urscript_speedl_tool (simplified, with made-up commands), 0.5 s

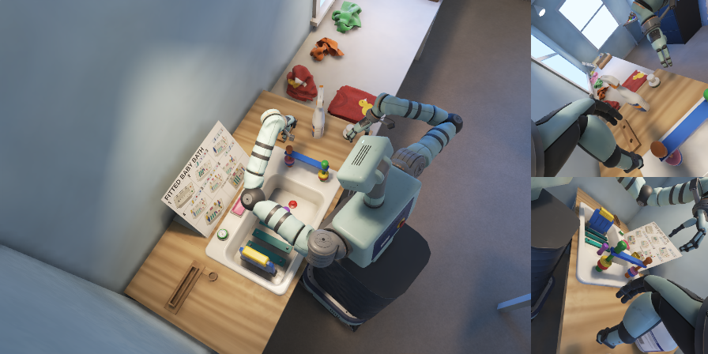R 303 1364 901, 0 100 0, -96 0 -28, 56, tips 13 5 105, 18 73 105, 4 73 106. L 0 1235 857, -1 100 -2, -48 -2 -88, 60, tips 13 -3 104, 18 -75 105, 3 -76 105. Base. Camera 1597, -7 88 47, 100 8 0

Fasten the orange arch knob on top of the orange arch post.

halt
